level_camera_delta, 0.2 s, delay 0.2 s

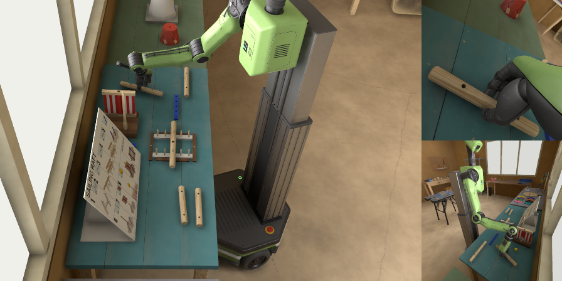R -208 1451 1711, -5 99 -13, 31 13 94, 20, tips 15 29 124, 24 63 126, 6 64 125, -10 41 58. Base. Camera 1482, 6 72 69, 100 -8 0

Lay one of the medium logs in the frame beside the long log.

R516461495502492500485t501514497i499493498m500494498r500501498 B500500500
